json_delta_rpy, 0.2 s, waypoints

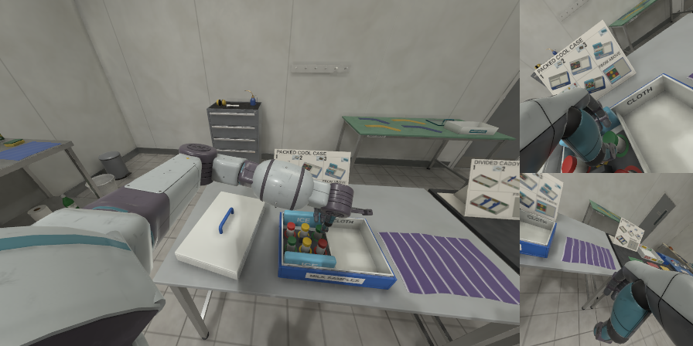R 470 -428 230, 1 0 -100, 100 0 1, 60, tips 22 18 153, 30 98 155, 6 98 155. L 687 158 122, -4 -2 -100, -84 -54 4, 36, tips 22 -29 153, 30 -84 154, 6 -87 155. Base. Head 39 34. Camera 149 56 699, 65 52 -56, 63 -78 0

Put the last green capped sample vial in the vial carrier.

{"right": {"position": {"x": 28.6, "y": -11.6, "z": -8.0}, "grip": 0.50, "thumb": {"thumb_x": 0.0, "thumb_y": 0.2, "thumb_z": 0.0}, "index": {"index_x": 0.0, "index_y": 0.2, "index_z": 0.0}, "middle": {"middle_x": -0.1, "middle_y": 0.4, "middle_z": -0.1}}, "left": {"position": {"x": 2.4, "y": -17.3, "z": 37.0}, "rotation": {"roll": 0.0, "pitch": 0.0, "yaw": -1.5}, "grip": 0.42, "thumb": {"thumb_x": -1.0, "thumb_y": 7.0, "thumb_z": 0.0}, "index": {"index_x": 0.0, "index_y": -9.0, "index_z": 0.0}, "middle": {"middle_x": 0.1, "middle_y": -9.3, "middle_z": -0.1}}, "base": {"forward": -0.2, "left": 0.0, "turn_left": 0.0}}
